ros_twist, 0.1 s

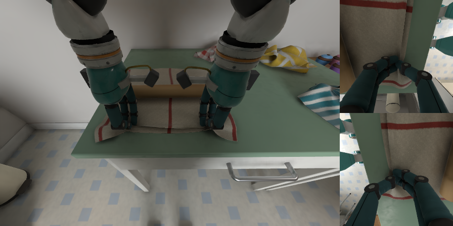R 352 -94 817, -1 0 -100, 100 0 -1, 0, tips 0 1 143, 12 0 145, -12 3 146. L 354 102 817, -5 0 -100, -100 0 5, 0, tips 0 7 145, 12 -4 146, -12 -4 146. Base. Head 0 49. Camera 186 0 1041, 66 0 -75, 0 -100 0

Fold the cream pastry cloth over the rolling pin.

right_twist: {linear: {x: 0.000, y: 0.000, z: 0.000}, angular: {x: 0.00, y: 0.00, z: 0.00}}
right_gripper: {position: 0.000}
right_thumb: {thumb_x: 0.000, thumb_y: -0.013, thumb_z: 0.006}
right_index: {index_x: 0.000, index_y: 0.000, index_z: 0.000}
right_middle: {middle_x: 0.000, middle_y: 0.000, middle_z: 0.000}
left_twist: {linear: {x: 0.000, y: 0.000, z: 0.000}, angular: {x: 0.00, y: 0.00, z: 0.00}}
left_gripper: {position: 0.000}
left_thumb: {thumb_x: 0.000, thumb_y: 0.000, thumb_z: 0.000}
left_index: {index_x: 0.000, index_y: 0.000, index_z: 0.000}
left_middle: {middle_x: 0.000, middle_y: 0.000, middle_z: 0.000}
cmd_vel: {linear: {x: 0.000, y: 0.000}, angular: {z: 0.00}}
head: {pan: 0.00, tilt: 0.00}
